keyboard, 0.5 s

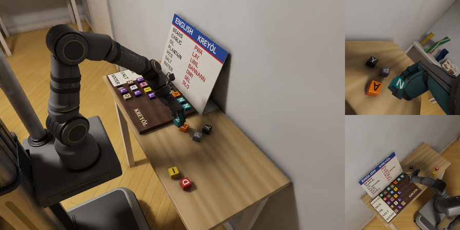R 24 668 666, 15 99 -4, 59 -12 -80, 26, tips 13 20 105, 17 58 105, 3 59 105. Base. Camera 755, 0 69 72, 100 0 0

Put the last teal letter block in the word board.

> a8 w66 k4 q20 l1 x14
